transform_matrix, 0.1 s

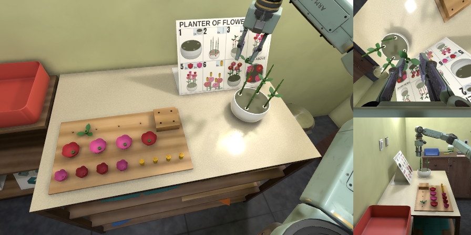R 791 18 262, 0 1 -100, 29 96 1, 34. Base. Camera 229 197 629, 59 3 -81, 13 -99 6
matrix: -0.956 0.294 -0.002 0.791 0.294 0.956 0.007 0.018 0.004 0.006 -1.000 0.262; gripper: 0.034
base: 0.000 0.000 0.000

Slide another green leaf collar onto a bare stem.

matrix: -0.952 0.305 0.004 0.806 0.305 0.952 0.002 -0.014 -0.003 0.003 -1.000 0.263; gripper: 0.030
